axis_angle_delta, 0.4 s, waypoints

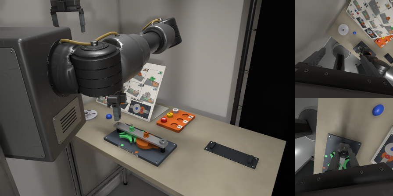R 450 -160 98, -1 -1 -100, 100 3 -1, 26. L 539 52 470, 0 0 -100, 0 -100 0, 110. Base. Camera -363 -446 586, 89 16 -42, 17 -99 -2

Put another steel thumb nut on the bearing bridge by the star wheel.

right position: 0.2 0.2 -0.7; rotation: 0.67 -0.42 0.61 0.4; gripper: 0.0
left position: 0.0 -0.1 0.0
base: 0.0 0.0 0.0
